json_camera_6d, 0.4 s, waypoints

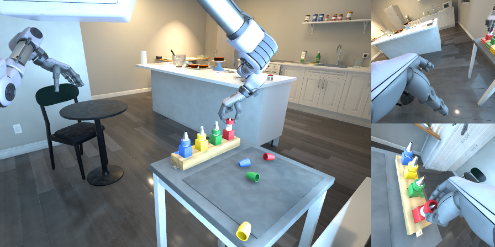R 211 -16 1029, 0 94 35, -99 -4 10, 31, tips 15 23 124, 22 69 125, 5 70 125, -12 43 56, -28 40 51. L -525 -168 969, 29 93 23, -49 35 -80, 96, tips 15 12 123, 26 -105 124, 5 -106 125, -16 -106 122, -40 -102 103. Base. Camera 1347, 1 -93 -37
{"right": {"position": [0.211, -0.016, 1.029], "rotation": [-0.110, 0.348, -0.931, -0.994, -0.039, 0.103], "gripper": 0.031, "thumb": [0.015, 0.023, 0.124], "index": [0.022, 0.069, 0.125], "middle": [0.005, 0.070, 0.125], "ring": [-0.012, 0.043, 0.056], "little": [-0.028, 0.040, 0.051]}, "left": {"position": [-0.525, -0.168, 0.969], "rotation": [0.822, -0.116, -0.558, -0.493, 0.347, -0.798], "gripper": 0.096, "thumb": [0.015, 0.012, 0.123], "index": [0.026, -0.105, 0.124], "middle": [0.005, -0.106, 0.125], "ring": [-0.016, -0.106, 0.122], "little": [-0.040, -0.102, 0.103]}, "base": [0.000, 0.000, 0.000]}

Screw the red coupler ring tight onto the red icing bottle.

{"right": {"position": [0.211, 0.002, 1.036], "rotation": [-0.119, 0.348, -0.930, -0.993, -0.044, 0.110], "gripper": 0.016, "thumb": [0.017, 0.044, 0.119], "index": [0.021, 0.059, 0.123], "middle": [0.005, 0.059, 0.121], "ring": [-0.012, 0.043, 0.056], "little": [-0.027, 0.040, 0.051]}, "left": {"position": [-0.525, -0.167, 0.969], "rotation": [0.821, -0.117, -0.558, -0.493, 0.348, -0.798], "gripper": 0.096, "thumb": [0.015, 0.012, 0.123], "index": [0.026, -0.105, 0.124], "middle": [0.005, -0.106, 0.125], "ring": [-0.016, -0.106, 0.122], "little": [-0.040, -0.102, 0.103]}, "base": [0.000, 0.000, 0.000]}
